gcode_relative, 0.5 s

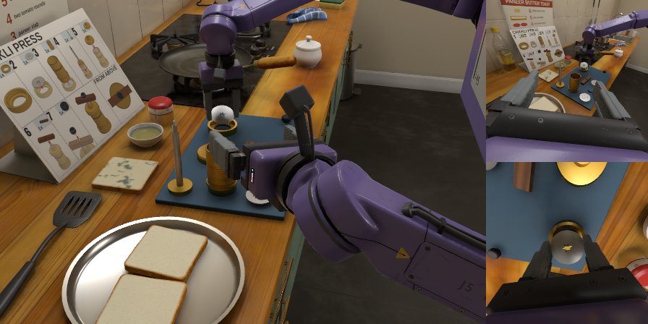R 640 -191 61, 0 0 -100, 92 39 0, 54. L 472 300 287, 55 -82 -17, -83 -54 -13, 94. Base. Camera 371 846 616, 17 -82 -55, -98 -20 -1

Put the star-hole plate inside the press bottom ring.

T1 G91 G1 X-0.2 Y1.0 Z-7.8 A0.0 B0.0 C0.0 S44.3
